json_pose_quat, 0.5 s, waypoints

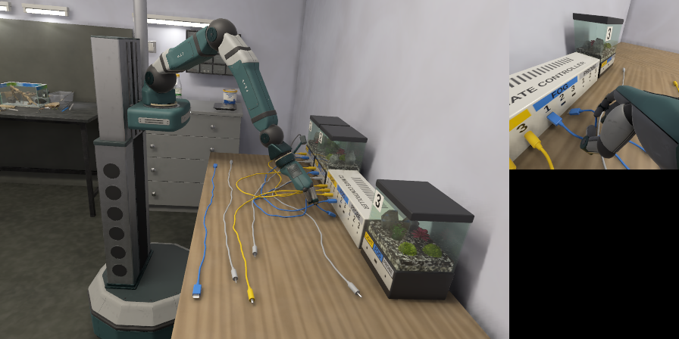R 615 -378 48, 50 22 -84, 23 -97 -11, 10, tips 17 29 105, 18 65 106, 6 44 73. Base. Camera 384 -1316 491, 4 93 -35, 100 -2 8
{"arm": {"position": [0.615, -0.378, 0.048], "rotation": [0.086, -0.954, -0.094, -0.273], "gripper": 0.010, "thumb": [0.017, 0.029, 0.105], "index": [0.018, 0.065, 0.106], "middle": [0.006, 0.044, 0.073]}, "base": [0.000, 0.000, 0.000]}

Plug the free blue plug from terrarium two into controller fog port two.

{"arm": {"position": [0.640, -0.395, 0.041], "rotation": [0.181, -0.969, -0.088, -0.146], "gripper": 0.013, "thumb": [0.017, 0.027, 0.106], "index": [0.018, 0.066, 0.107], "middle": [0.006, 0.044, 0.074]}}
